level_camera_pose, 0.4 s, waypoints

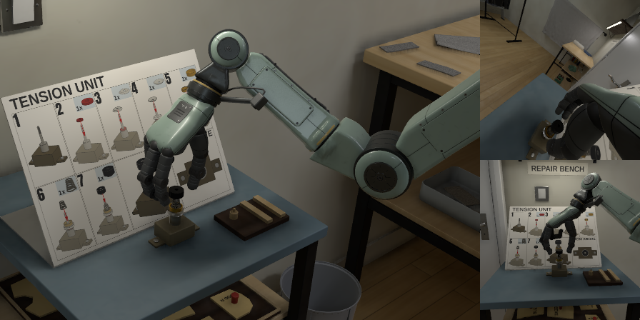R -56 744 1199, 0 100 -1, -73 0 -68, 54, tips 19 19 149, 31 92 150, 8 92 150, -13 48 77. Base. Camera 850, 4 49 87, 100 -8 0
R486686550500600499427500432054t500500500i500500500m500500500r500500500 B500500500

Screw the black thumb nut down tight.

R486686549500600499427500432060t499497500i500503500m500503500r500500502 B500500501
